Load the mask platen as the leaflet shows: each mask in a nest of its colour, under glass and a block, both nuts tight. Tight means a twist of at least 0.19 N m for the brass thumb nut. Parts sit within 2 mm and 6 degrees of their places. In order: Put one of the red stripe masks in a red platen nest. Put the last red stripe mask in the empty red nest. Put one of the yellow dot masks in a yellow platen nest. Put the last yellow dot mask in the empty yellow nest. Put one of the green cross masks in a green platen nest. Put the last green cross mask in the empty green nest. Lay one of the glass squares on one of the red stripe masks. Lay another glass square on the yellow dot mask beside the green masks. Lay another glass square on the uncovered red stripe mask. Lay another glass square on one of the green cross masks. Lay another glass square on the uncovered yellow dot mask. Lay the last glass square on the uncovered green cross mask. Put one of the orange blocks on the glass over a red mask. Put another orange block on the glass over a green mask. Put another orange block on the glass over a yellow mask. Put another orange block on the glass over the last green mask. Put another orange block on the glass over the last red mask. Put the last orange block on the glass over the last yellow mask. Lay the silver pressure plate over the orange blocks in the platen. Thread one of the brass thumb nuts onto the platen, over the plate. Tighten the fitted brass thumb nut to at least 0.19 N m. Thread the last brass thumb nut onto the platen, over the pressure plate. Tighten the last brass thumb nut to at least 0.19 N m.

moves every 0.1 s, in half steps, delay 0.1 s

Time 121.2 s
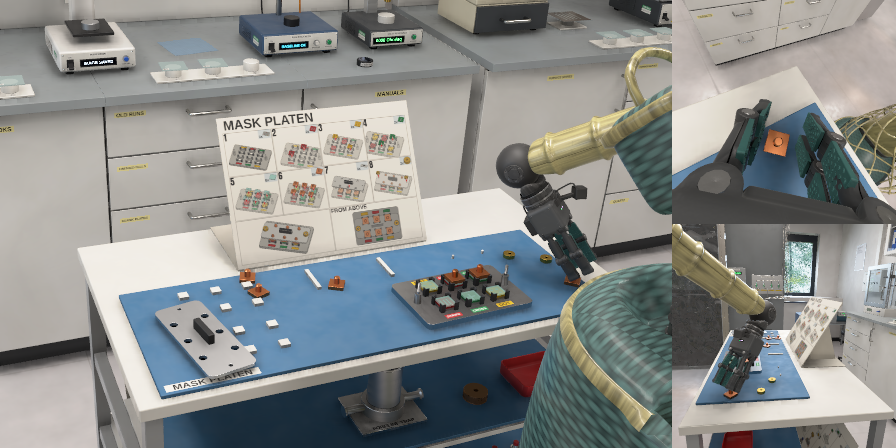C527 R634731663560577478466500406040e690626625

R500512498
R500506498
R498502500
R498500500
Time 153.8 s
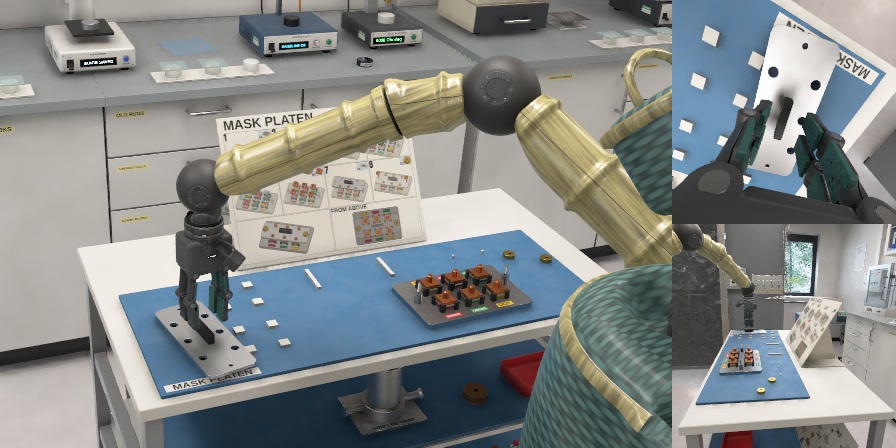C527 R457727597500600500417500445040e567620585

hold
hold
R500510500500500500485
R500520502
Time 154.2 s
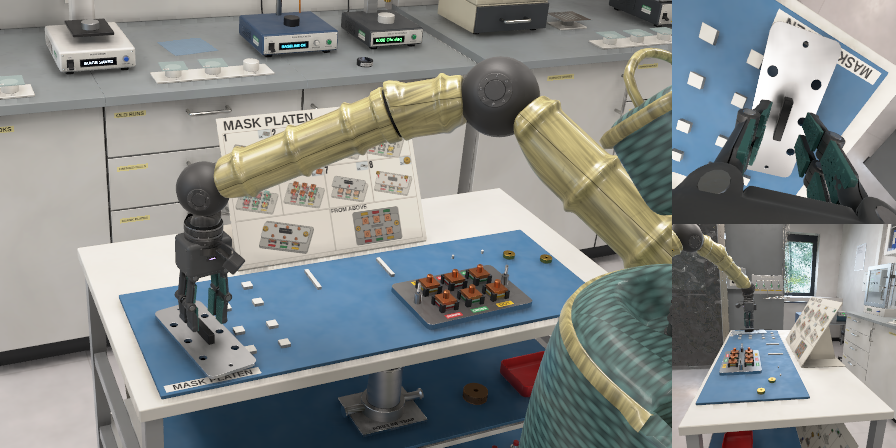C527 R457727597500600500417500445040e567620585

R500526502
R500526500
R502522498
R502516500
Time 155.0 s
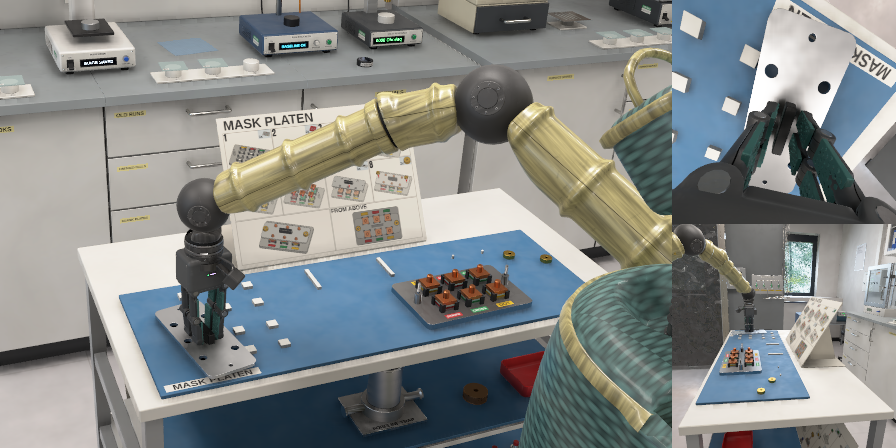C527 R457735597500600500417500445025e565623585

hold
hold
hold
hold
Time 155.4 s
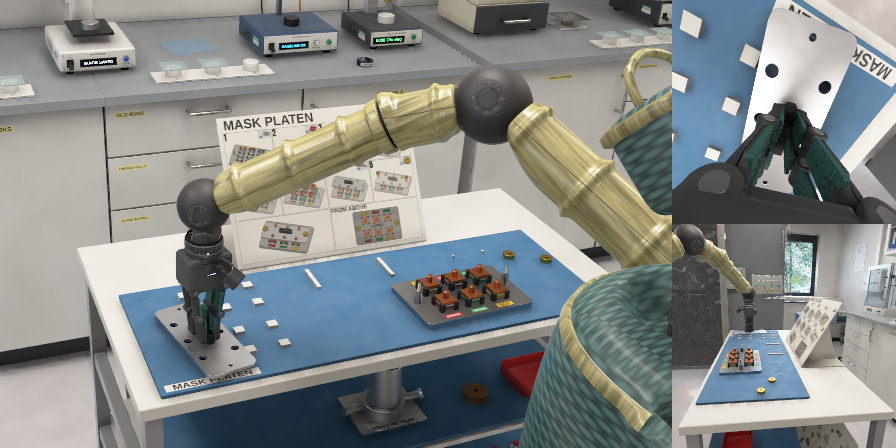C527 R457735597500600500417500445012e565623585

hold
R504482500
R512466503500498500500e518480507
R539460513502488500500e539466519
R568464525500478500500
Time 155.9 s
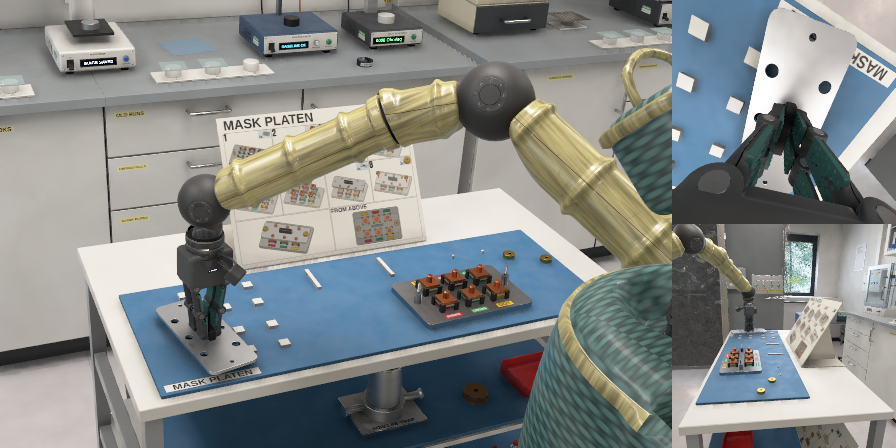C527 R458732597500600500417500444012e567621586

R589468534500470500500
R599472537500466500500
R603476535500464498500e594466552
R603478537500462498500
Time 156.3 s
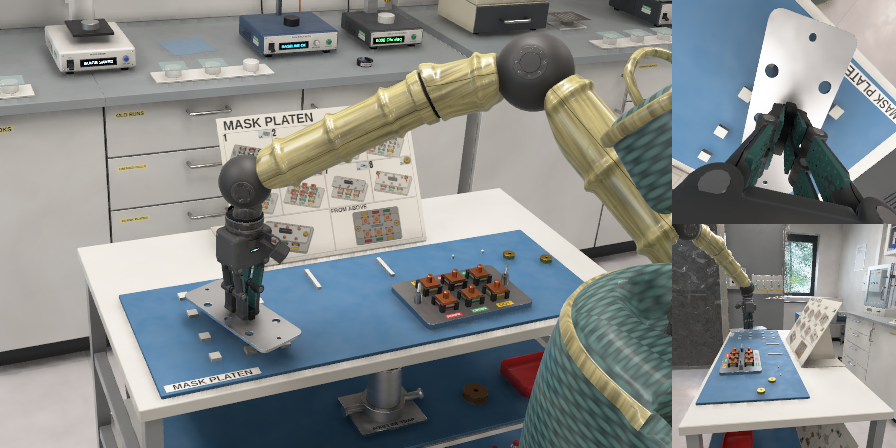C527 R479725605499600501433500426012e588609597

R605482541498462498500
R605482541498464498500
R603482539500464498500e603486543
R603482537500462498500e605492543
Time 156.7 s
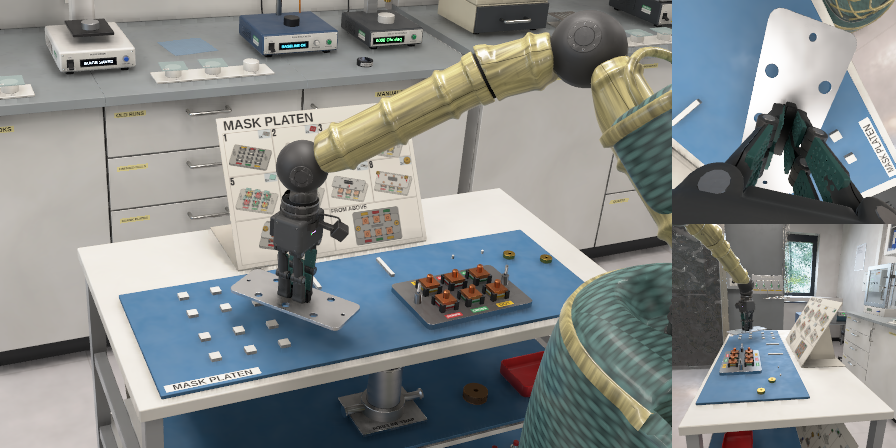C527 R498722613499600500454500411012e604605604

R605484539500462500500e607494537
R605484541500462500500e608498533
R605486539500464498500e606504531
R603488539500464498500e606506527
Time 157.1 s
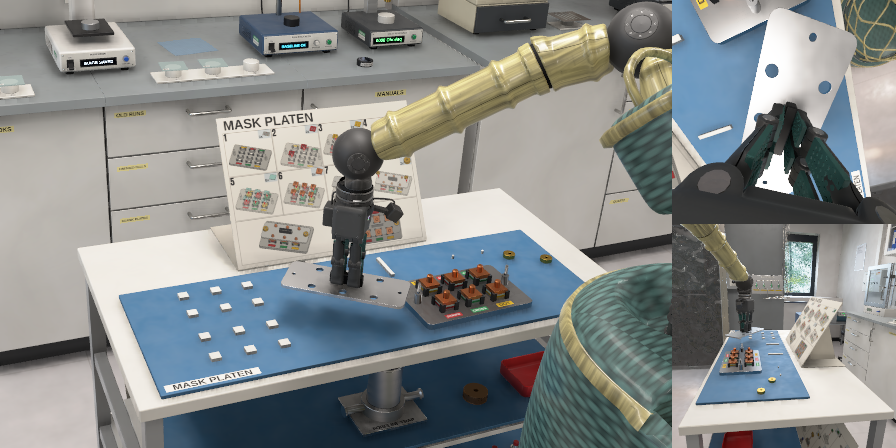C527 R521718622499600500481500402012e628603613

R603490539500462498500e608510523
R605490539500462498500e610514519
R605492539500464500500e611520517
R603496539500464500500e609522513
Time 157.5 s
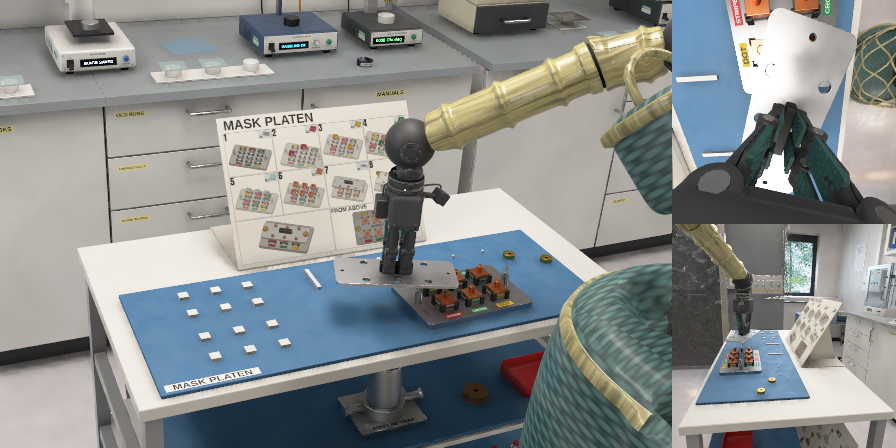C527 R543716630499600500509500400012e651606618

R595500536500466498500e597524507
R582500531500470498500e584524504
R570504525500476498500e570522503
R558506522502480498500e556520502
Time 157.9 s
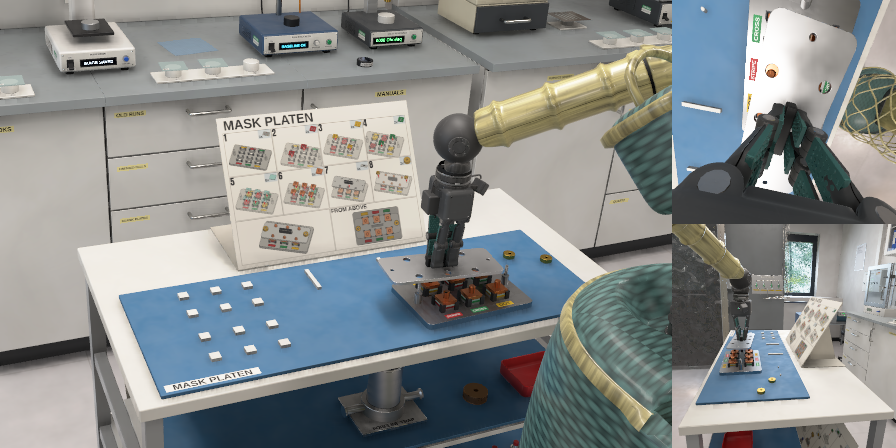C527 R564717638499600499534499406012e674611620

R543512517502488498500e538516501
R527514510500496500500e522512501
R512512505
R502508502
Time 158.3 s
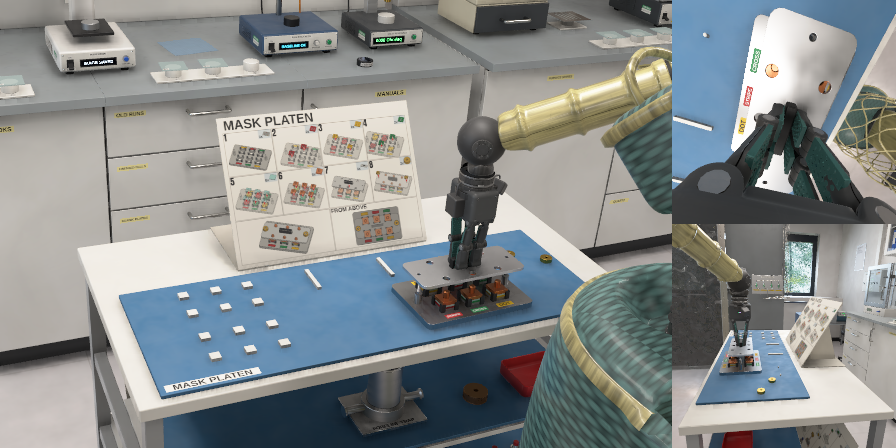C527 R574719642500600499543500410012e683615621

R500504500
hold
R500498498
hold
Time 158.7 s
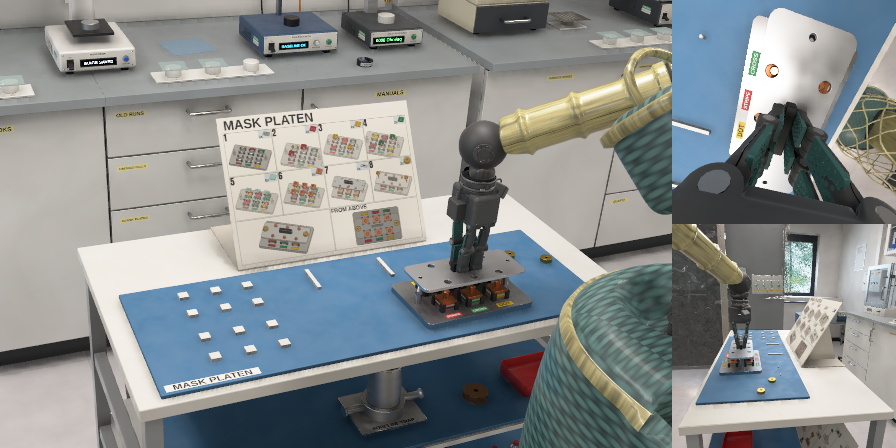C527 R574721643500600500543500410012e683615621

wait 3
R500500500
R500502500
R500502498
R500504498
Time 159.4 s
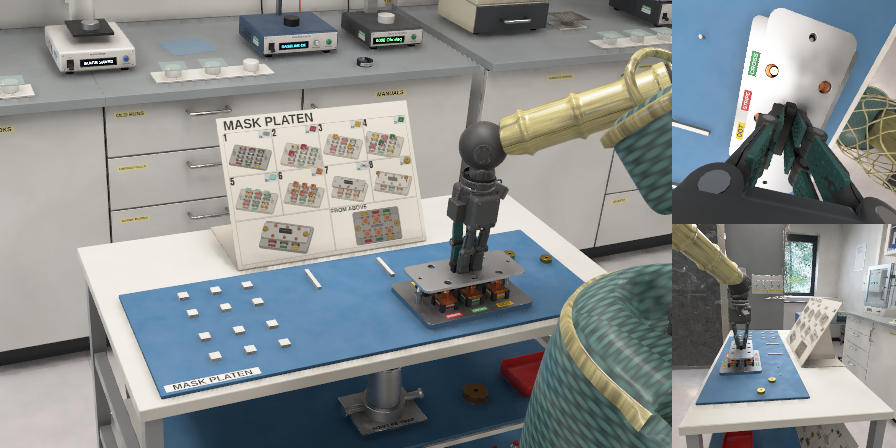C527 R574721643500600500543500410012e683615621

R500506498
R498508500
R498510500
R500510498
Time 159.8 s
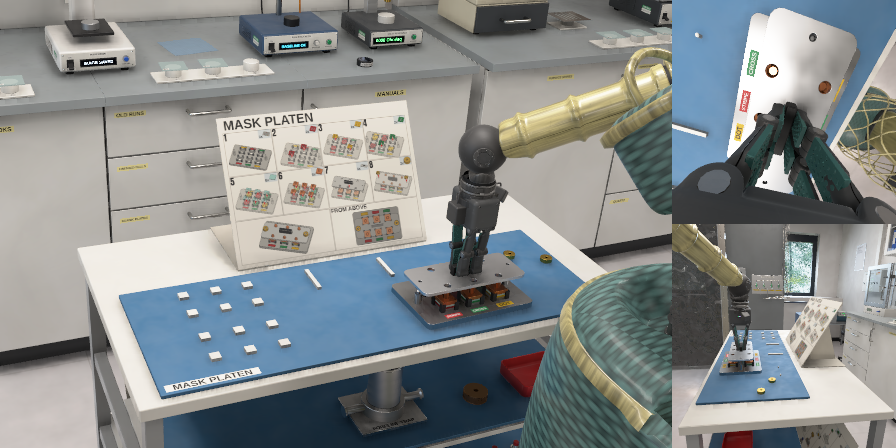C527 R574723643500600500543500410012e682616622

R500508498
R500508498
R500508500
R500506500
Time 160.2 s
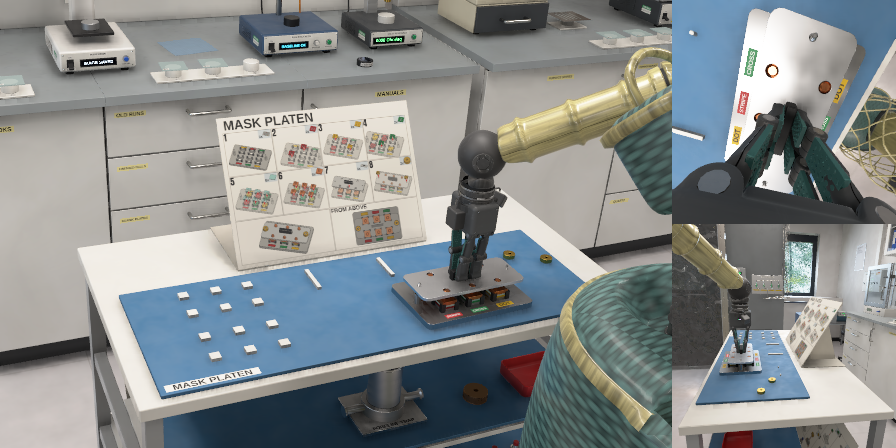C527 R574726643500600499543500410012e682617622

R500504498
R500502498
R498502500500500500518
hold
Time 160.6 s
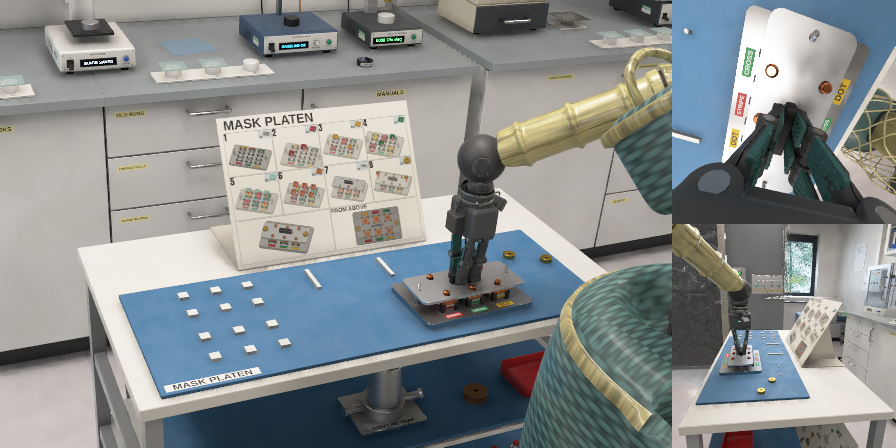C527 R574728643500600499543500410012e681617623

hold
hold
hold
hold
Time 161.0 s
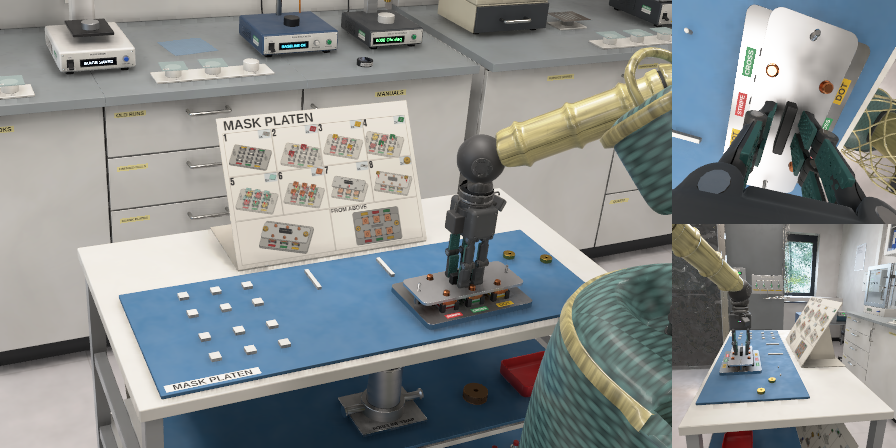C527 R574728643500600499543500410030e681617623

R500482498
R502464500500498500500e514494493
R509448511500486500500e525496490
R520444529500474500516e536502492
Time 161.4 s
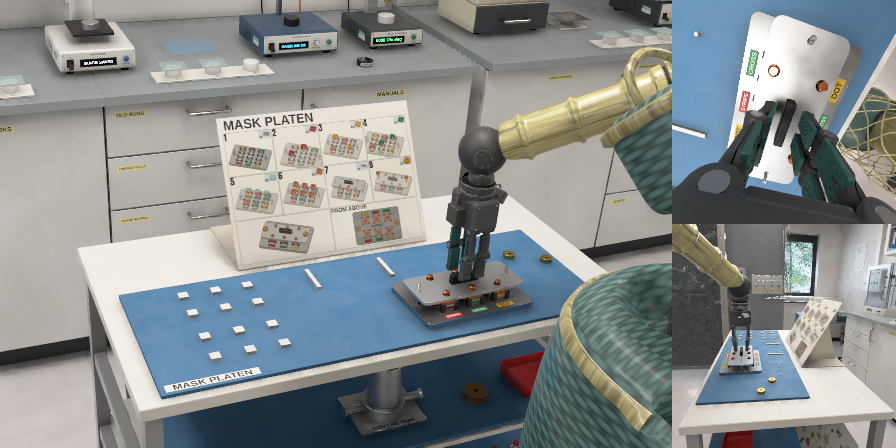C527 R574722643500600499545500411030e683616622

R538460552500462500500e546518497
R551484571502452500500e550534505
R558506580502448498500e547546511
R558518582500448498500
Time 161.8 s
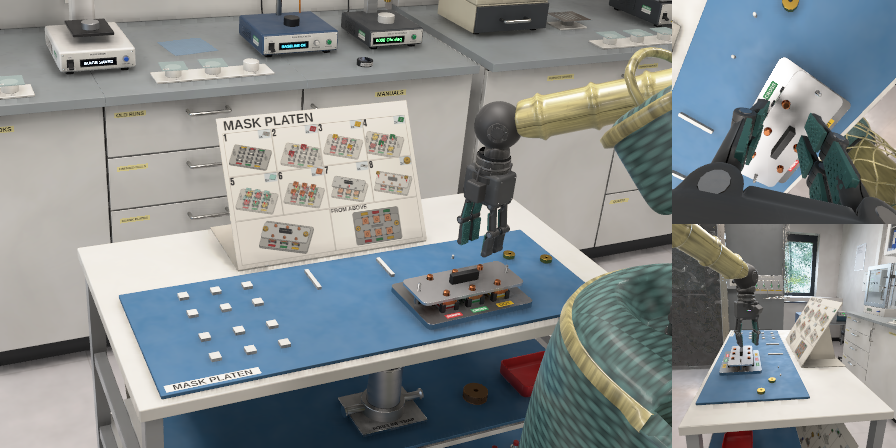C527 R583716655499600500570500428046e692620621

R556528580500448500500
R555530576502448500500
R551532569504454500500e527544510
R542532559502460500500
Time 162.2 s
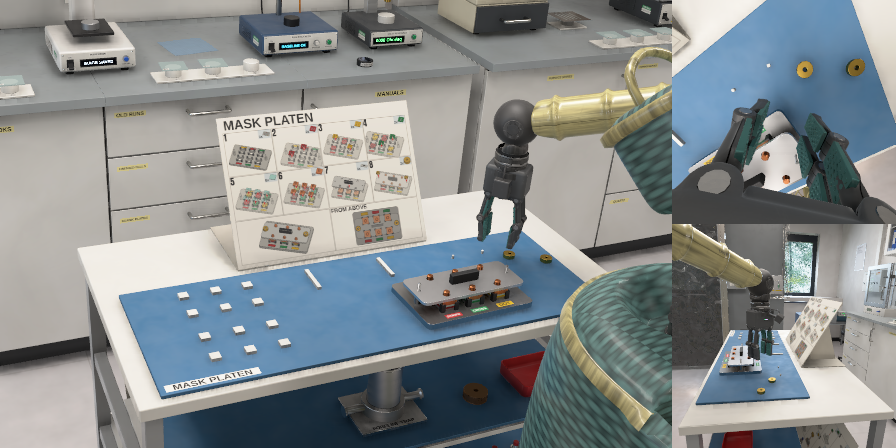C527 R597722674500600499593500464046e702632624

R533532548502464498500
R529528538502470498500
R520524529502478500500
R513520519502486500500
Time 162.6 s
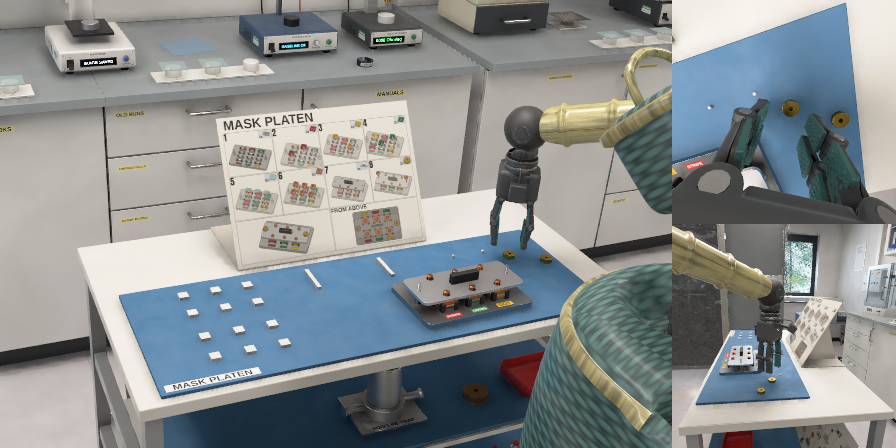C527 R602728683500600499599500484046e703637626

R507516512502494500500
R500508504
hold
hold
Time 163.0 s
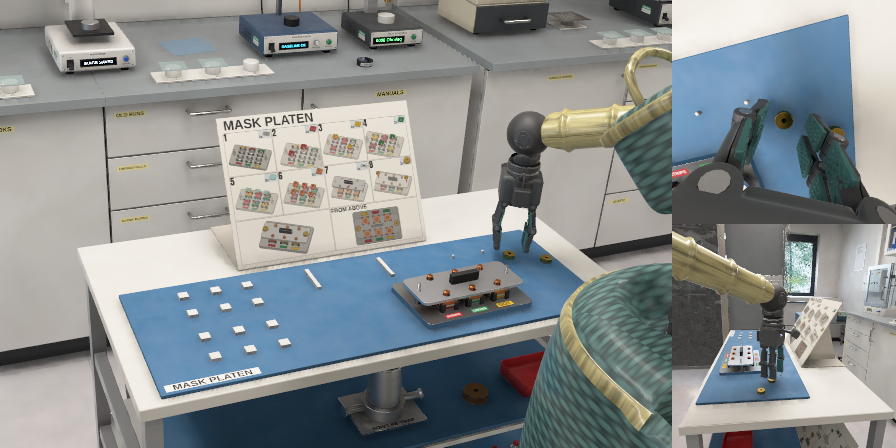C527 R604731685500600500599500489046e704639626

R500500498
hold
R500500500500500500489
R498510498
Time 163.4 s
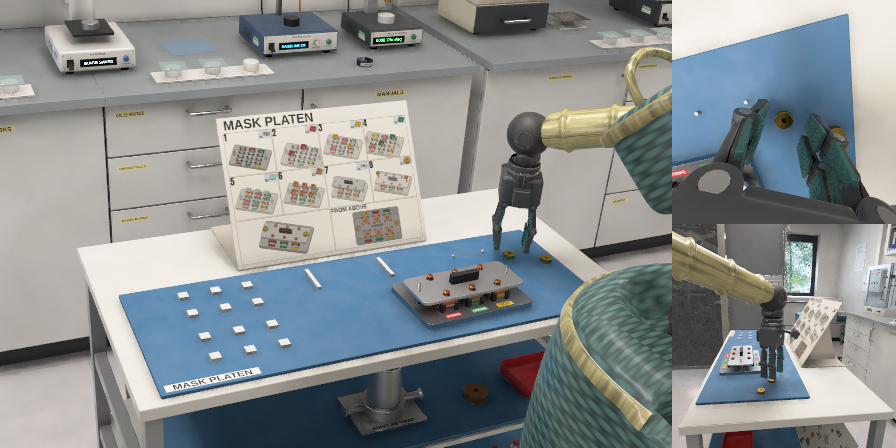C527 R604731685500600500599500489046e704639626

R498522498
R500526498e500514506
R500520500
R500514500
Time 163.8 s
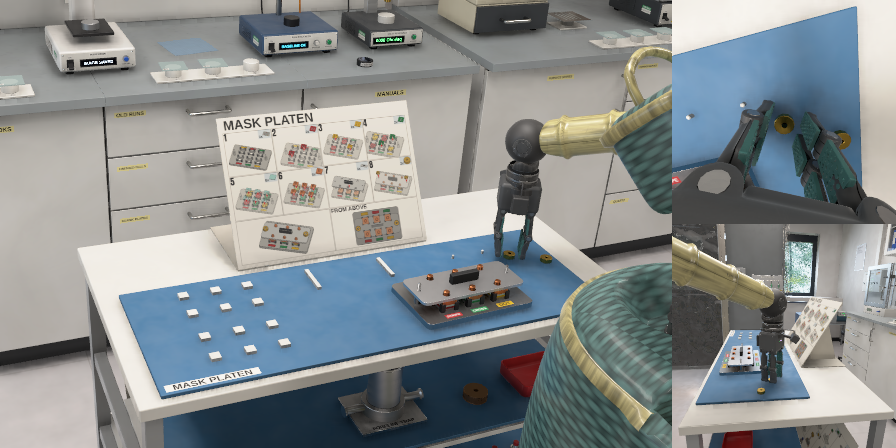C527 R604736685500600500599500489035e703640627

R498508500
hold
hold
R500498498500500500476
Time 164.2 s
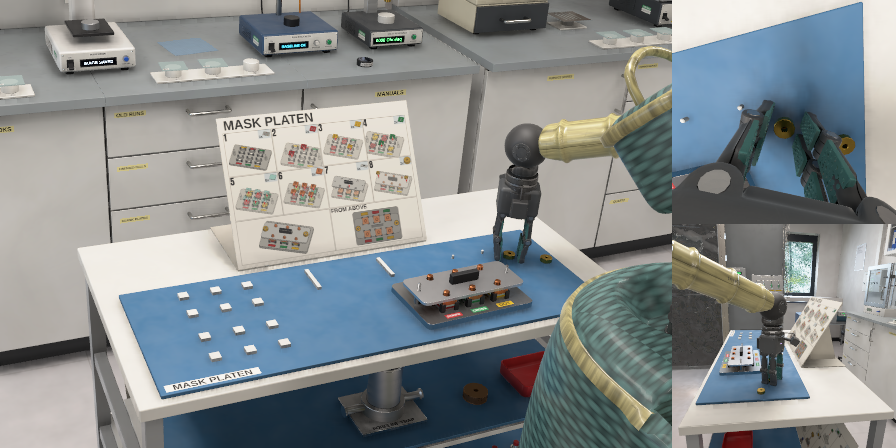C527 R604737685500600500599500489035e703641628

R500500498
hold
hold
hold
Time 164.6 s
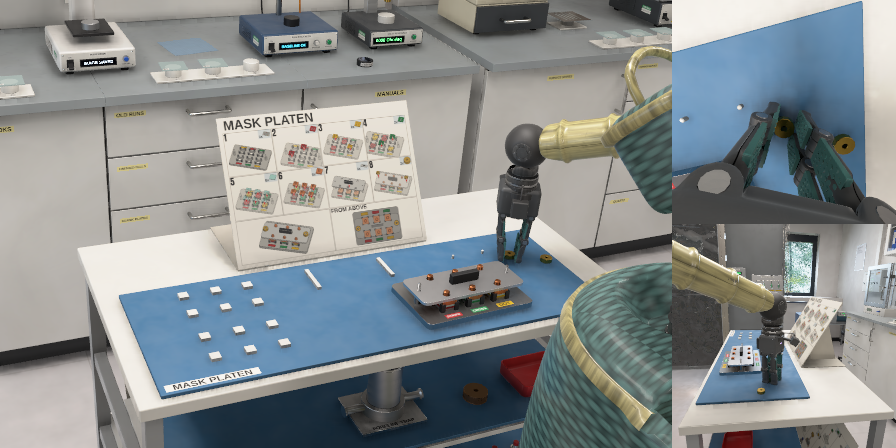C527 R604737685500600500599500489021e703641628

hold
R500484498
R497466492500498500500
R492456470500494500500
R484454447500492500500e515482485
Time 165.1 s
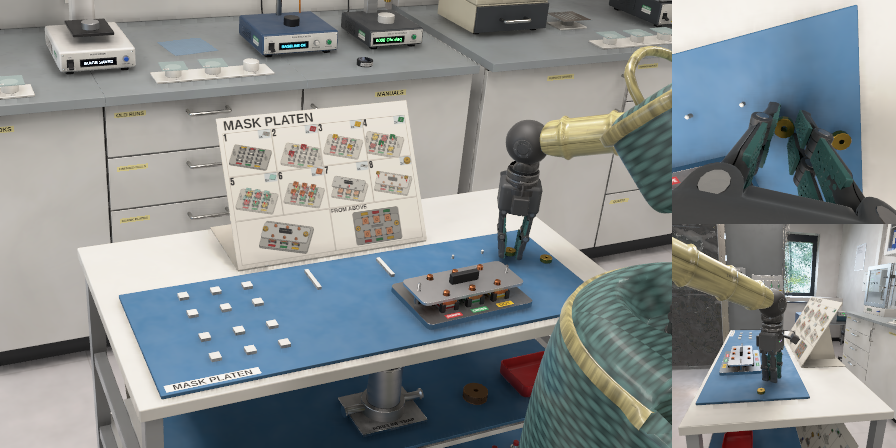C527 R604733684500600500599500490021e704639626

R481456427500488500500e517482483
R479458419500486498500e515482485
R479464421498488498500e511480487
R481474427498490500500
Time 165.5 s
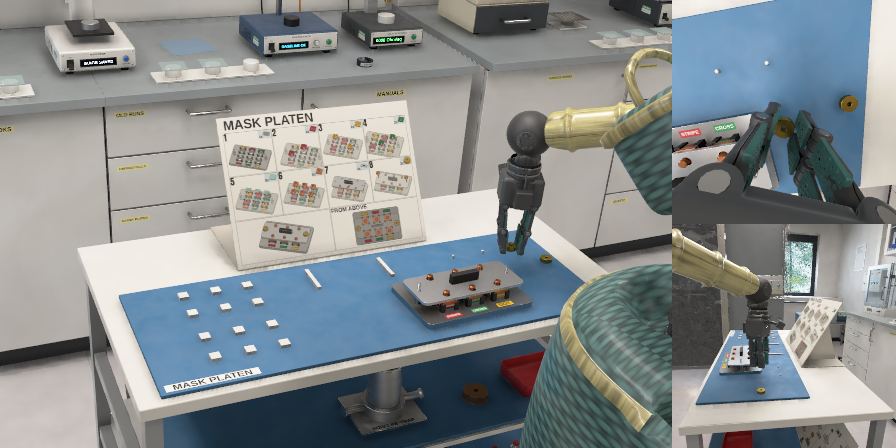C527 R600725670500600501600500498021e707636623

R484482439498492500500
R487488449498492500500
R489496461498494500500
R492504470
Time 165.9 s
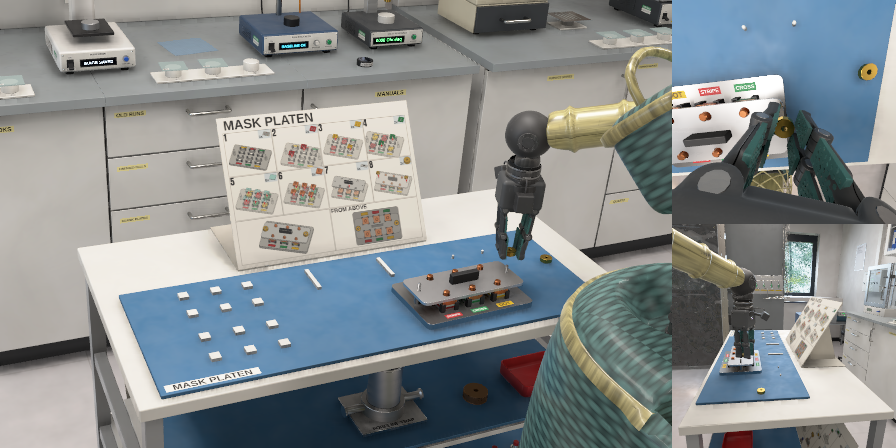C527 R597720657500600501600500504021e708632621

R495508484500498500500
R498508494
R500506498
R500504500
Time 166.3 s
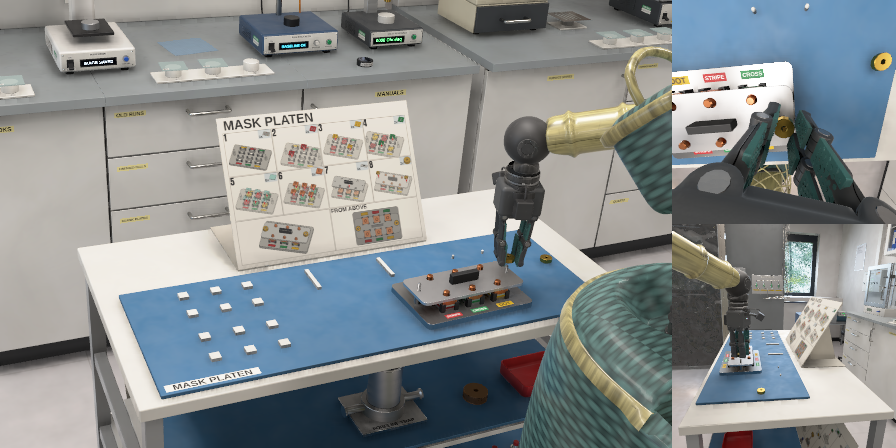C527 R596722653500600500600500506021e708632621

hold
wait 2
R500500498
R498502498
R498504498
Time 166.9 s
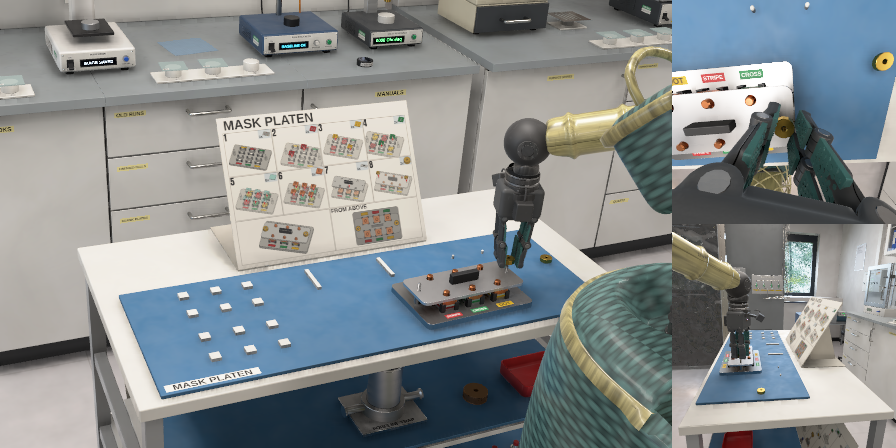C527 R596723653500600500600500506021e708632621

R498506498
R500506500
R500506500
R500506500
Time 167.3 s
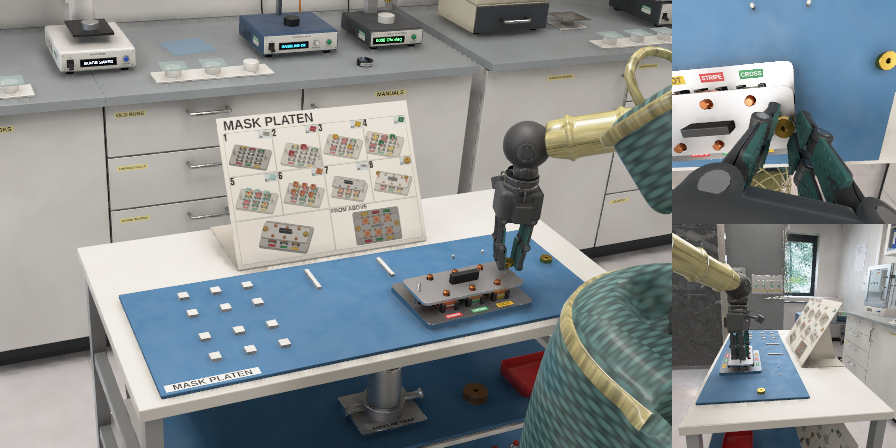C527 R596724653500600500600500506021e708632622

R500508498
R500508498
R500508500
R498506500
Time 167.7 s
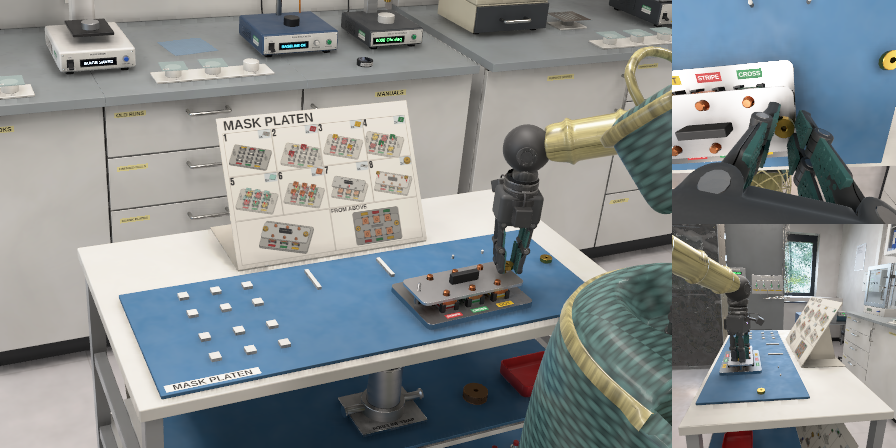C527 R596726653500600500600500506021e707633622

hold
hold
hold
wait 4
R498498498500526500500
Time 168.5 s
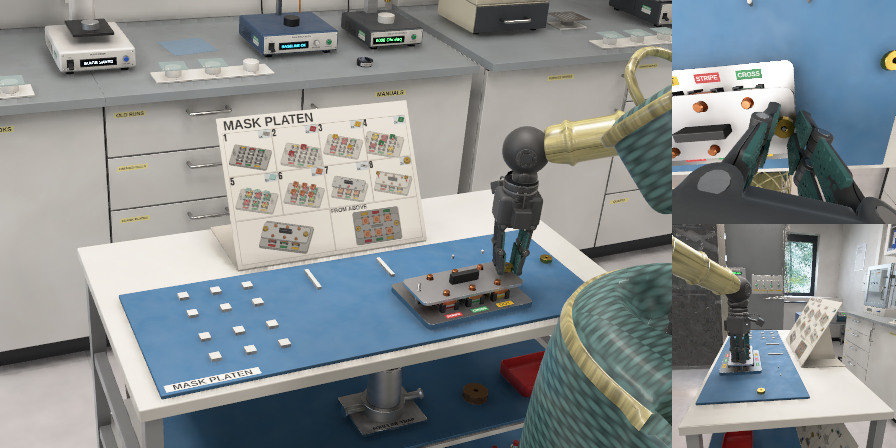C527 R596726653500600500600500506021e707633622

R498498498500554500500
R498500498500578500500e492482495
R498500498498594500500
R498500498498602502500e489476493
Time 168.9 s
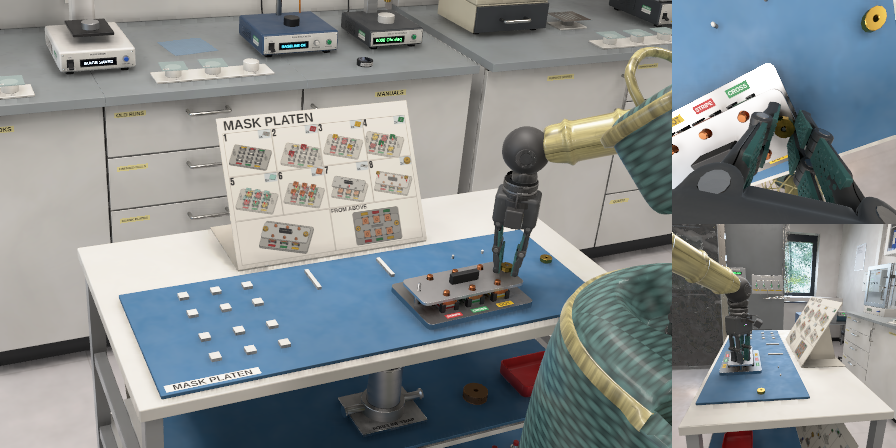C527 R596726653500600500593500462021e706630621

R498500498500602500500
R498500498500602500500e485470491
R498500498500602500500
R498500498498602500500e483472491
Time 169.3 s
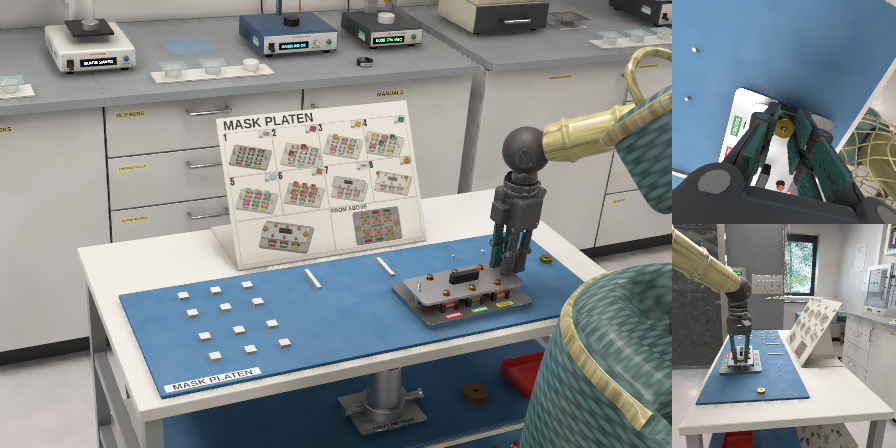C527 R596726653500600500540500408021e703624619

R498500498498602500500
R498500498500602502500e481468487
R498500498500602500500
R498500498498604500500e475464486
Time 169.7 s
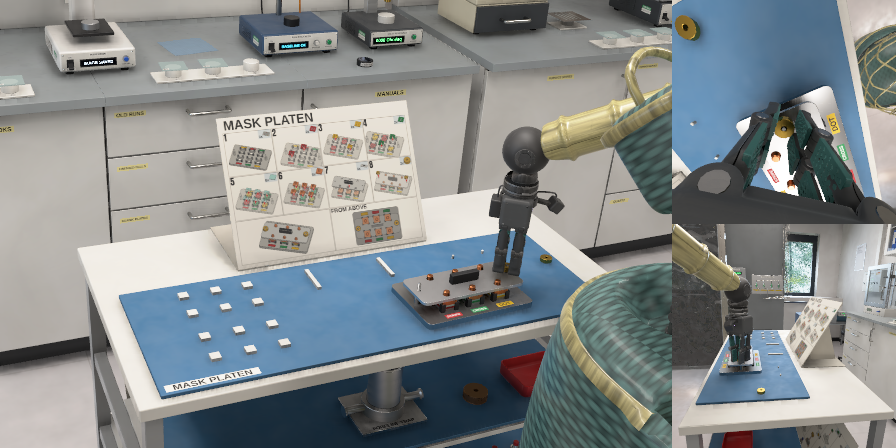C527 R596726653500600500465500406021e699617617

R498500498498602500500
R498500498498602500500e469460484
R498500498498602500500
R498500498500604502500e462456478
